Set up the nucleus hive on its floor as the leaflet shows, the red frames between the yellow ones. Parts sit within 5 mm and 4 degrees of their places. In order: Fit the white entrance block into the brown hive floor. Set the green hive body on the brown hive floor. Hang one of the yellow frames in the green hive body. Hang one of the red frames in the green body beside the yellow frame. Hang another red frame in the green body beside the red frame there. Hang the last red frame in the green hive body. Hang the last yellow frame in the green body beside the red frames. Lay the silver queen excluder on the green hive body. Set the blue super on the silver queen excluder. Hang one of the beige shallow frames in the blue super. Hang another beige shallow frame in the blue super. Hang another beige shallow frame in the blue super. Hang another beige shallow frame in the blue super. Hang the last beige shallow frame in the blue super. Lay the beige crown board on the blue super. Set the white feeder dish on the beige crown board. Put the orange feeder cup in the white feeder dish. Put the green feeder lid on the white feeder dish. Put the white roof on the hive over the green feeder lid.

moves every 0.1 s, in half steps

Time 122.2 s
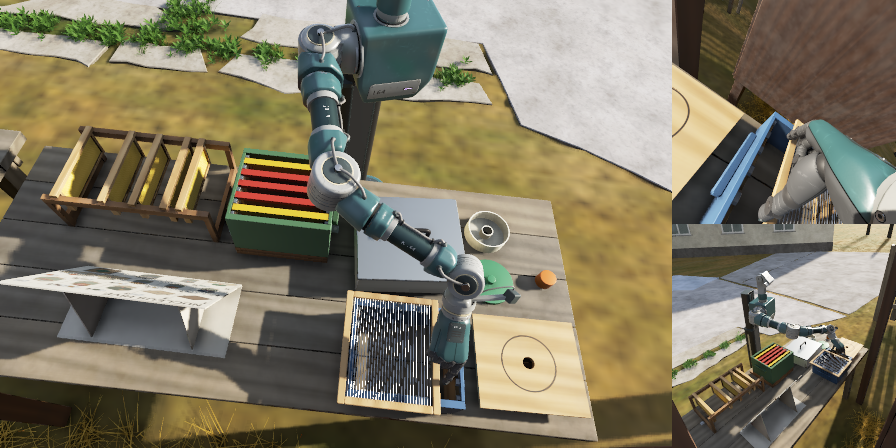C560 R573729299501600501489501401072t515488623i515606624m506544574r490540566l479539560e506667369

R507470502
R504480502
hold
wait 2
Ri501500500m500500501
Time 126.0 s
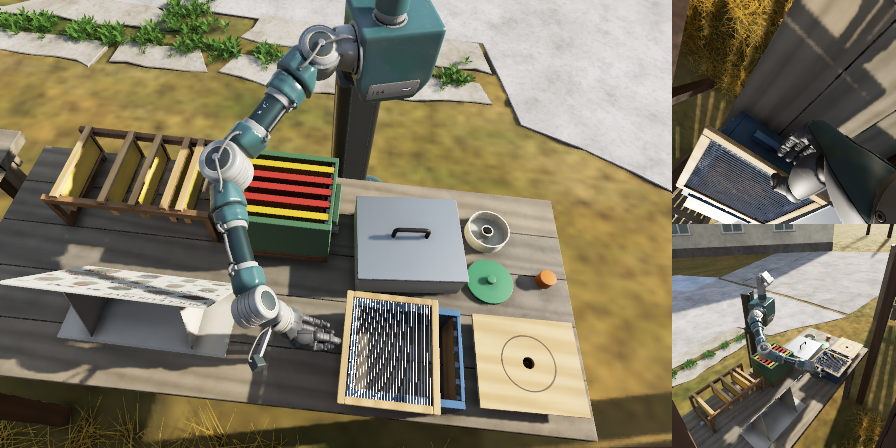C560 R509734304596525489476597504026t515526624i521567625m504567625r488568622l472570609e448684390

hold
hold
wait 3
R503496500
hold
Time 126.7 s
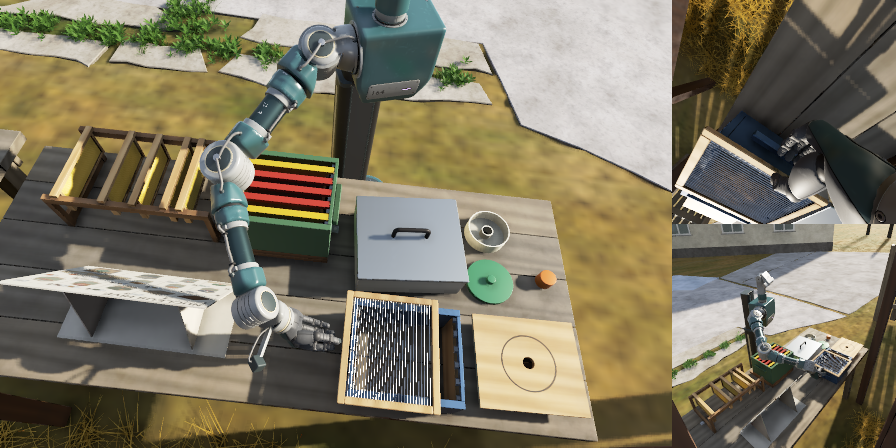C560 R509734304596525490476597504026t515526624i521567625m504567625r488568622l472570609e448684389

hold
hold
R517500502499500498500
R533500499
R540500498499500498500
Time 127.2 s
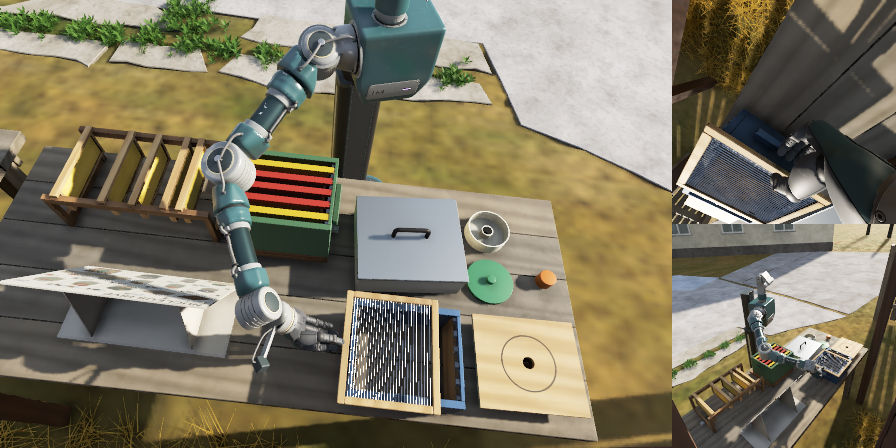C560 R511734304597524490476597504026t515526624i521567625m504567625r488568622l472570609e450685389

R533498499
R520498502
hold
hold
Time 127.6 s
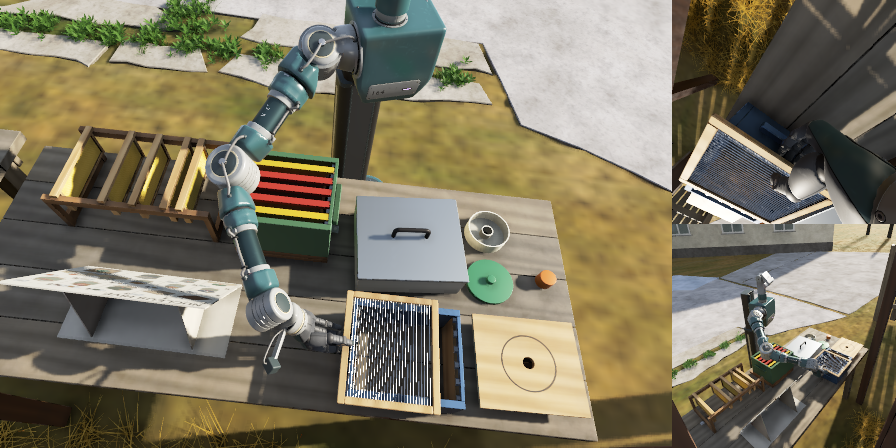C560 R516734303597524489477597503026t515526624i521567625m504567625r488568622l472570609e451686388

hold
Rt500504500i500496500m500495500r500494500l500495500
hold
Ri500496500m500495500r500494500l500495500
Rt500503500i500496500m500495500r500494500l501494500
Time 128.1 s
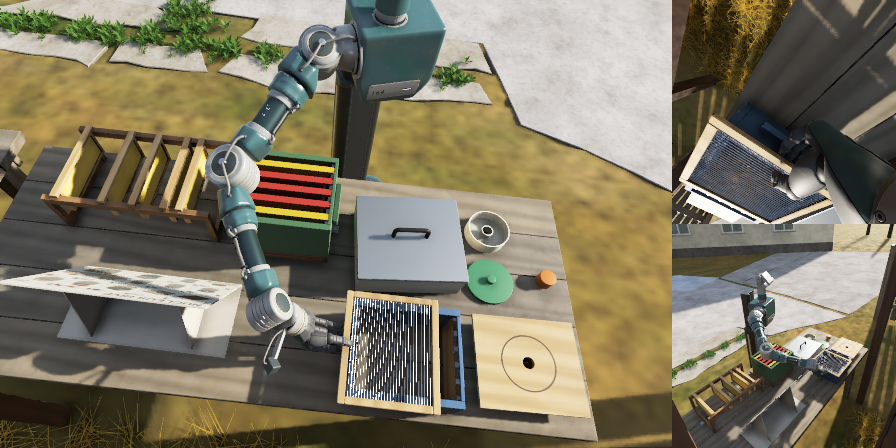C560 R516734303597524489477597503018t515530624i521564625m504563625r488562622l472566609e451686388

Rt500503500i500496500m500495500r500494500l501494500
Rt500503500i500495500m500495500r500494499l500494500
Rt500503500i500495500m500494500r500500499l500495500
R501498502t500504500i500495500m500495500l500495500
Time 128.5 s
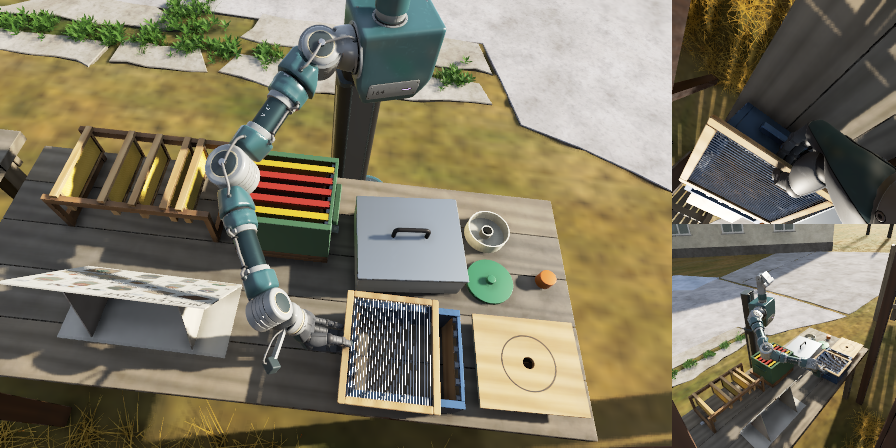C560 R516734303597524489477597503010t515533624i521559625m504558626r488557622l472559609e451686388

Ri500495500m500494500l500494500
Rt500504500i500495500m500500499
Rt500501500i500499500m500498499l500496500
Rt501512496i500495497m500495497r500499500
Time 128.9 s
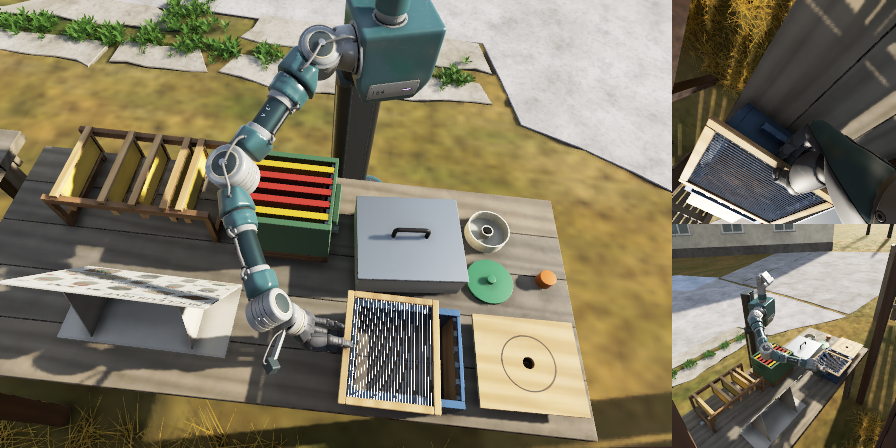C560 R516734303597524489477597503006t515534625i521555626m504556626r488559621l472553610e451686388

Rt502522491i499489495m501492497r500498499l501498499
Rt503529486i499485493m501490495r500497499l501497499
Rr500497499
Rt503527488m500490495
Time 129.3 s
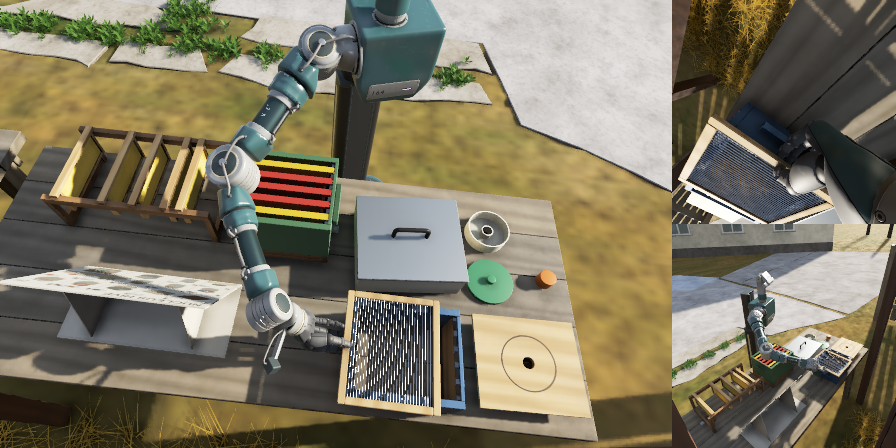C560 R516734303597523490477597503002t516537624i522555625m504555626r488557621l472553610e451686388

hold
Ri498485493l501496499
hold
R501492504501500494500
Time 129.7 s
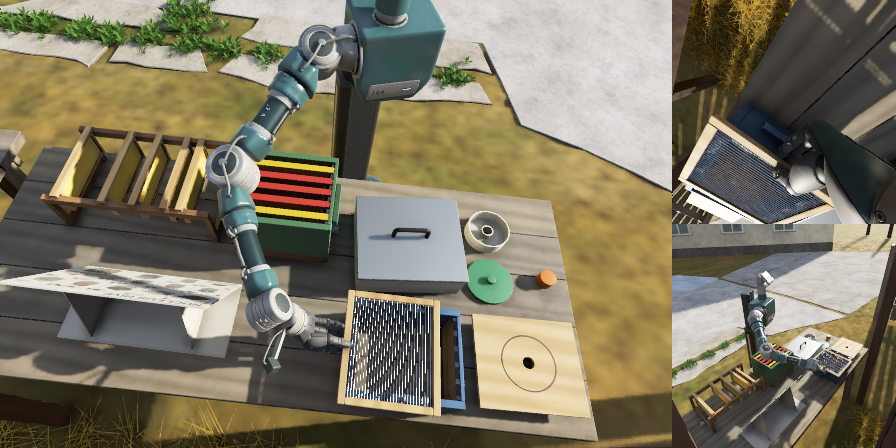C560 R516734303597523490477597503002t516537624i523554625m503554626r488557621l472552610e451686388

R500482503498500486500
R500472503498502476500
R500464503498500470500
R500458503497500466500e496510508
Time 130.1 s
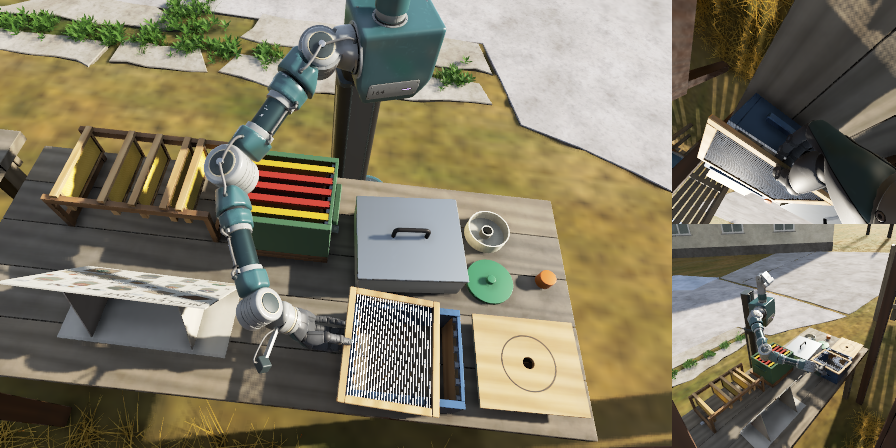C560 R516728303599506489494600501002t516536624i523553624m503554625r488556620l472550609e450688389

R500454503496500464500e498510507
R500442503496500464500
R501430504497500469500t503530486i497488495m501493497r500499500l500501500
R503414503498500478500
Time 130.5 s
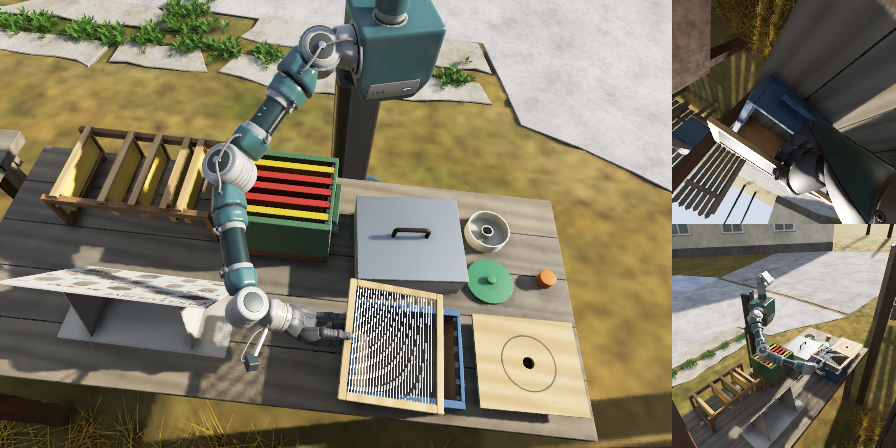C560 R516715303598483489517599499002t516535624i521553624m503553624r488555620l473549609e448689391

R503404503498500488500
R503402503
R501412502
R503430503
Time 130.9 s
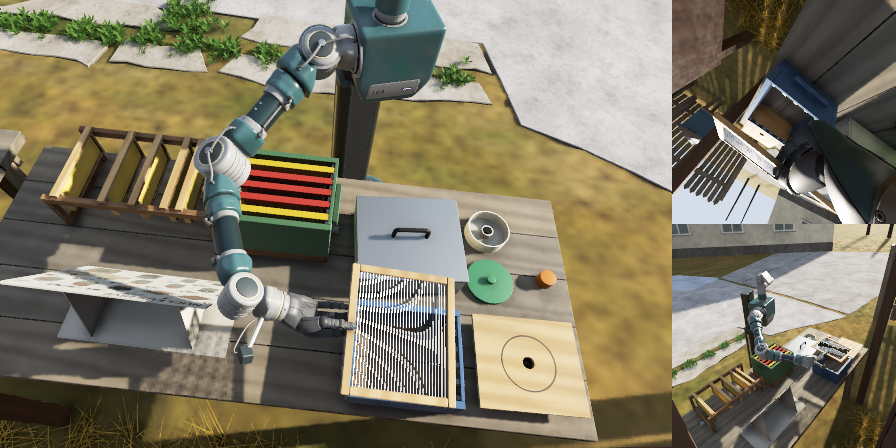C560 R515697303598481489519598499002t516536624i520553624m503553624r488555620l473550609e445684392

R501448502e495474494
R503466503e497484497
hold
Rt502530486m501494498r500499500
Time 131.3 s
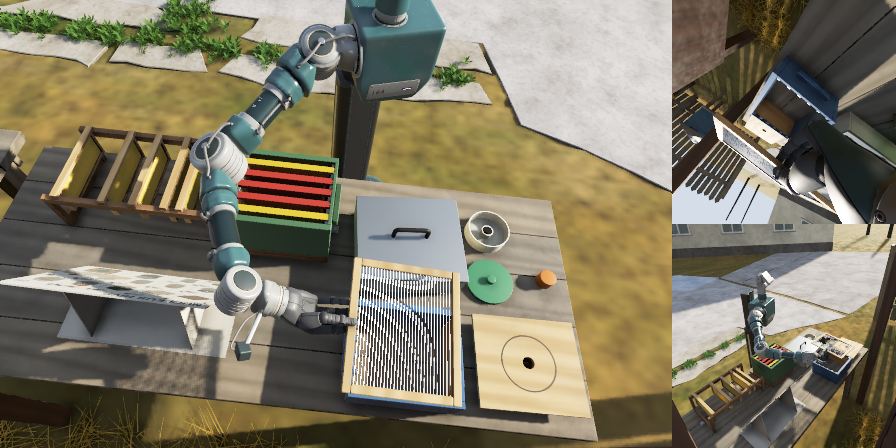C560 R516691304598481489519598499002t516536624i520553624m503553624r488555620l473550609e444680391

hold
hold
B498501498
B495506492
